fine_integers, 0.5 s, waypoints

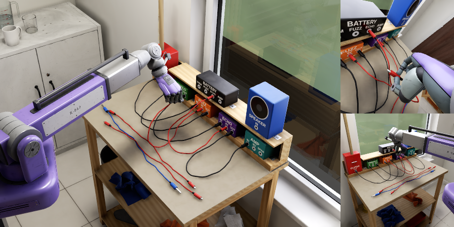R 640 266 1005, -1 8 -100, 52 -85 -8, 0, tips 18 38 104, 19 56 103, 7 33 70, -8 29 64, -17 31 56. Base. Camera 221 -1122 2053, 22 76 -61, 96 -28 0
63973,26613,100481,-29436,-8310,-122,0,1790,3801,10393,1942,5631,10308,693,3291,7028,-776,2856,6389,-1734,3090,5647,0,0,0

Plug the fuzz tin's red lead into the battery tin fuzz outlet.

70891,28188,99366,-30200,-5196,-279,26,2200,6254,8378,2408,3629,8599,687,3289,7033,-810,2882,6336,-1651,3095,5742,-22,-2,-1
